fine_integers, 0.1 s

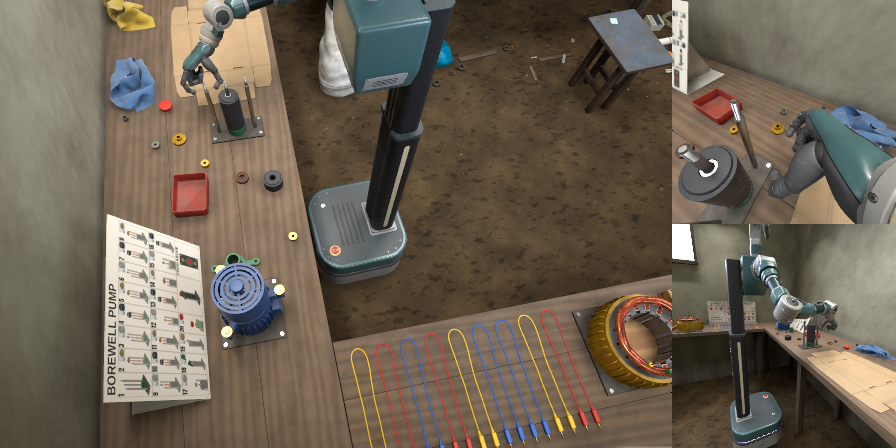R 471 -224 938, -6 50 -86, 99 11 -1, 36, tips 16 11 115, 15 81 115, 6 43 74, -10 40 66, -22 39 59. Base. Camera 348 811 2036, -13 -41 -90, -97 24 3
47146,-22376,93774,-18034,-20058,-4821,3602,1551,1127,11527,1500,8119,11465,610,4339,7394,-965,3991,6585,-2171,3919,5931,0,0,0

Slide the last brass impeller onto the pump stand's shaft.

51565,-21516,90881,-17131,-20801,-4560,2473,1663,2099,10643,1710,7181,10791,611,4317,7391,-967,3982,6583,-2156,3921,5940,2,9,0
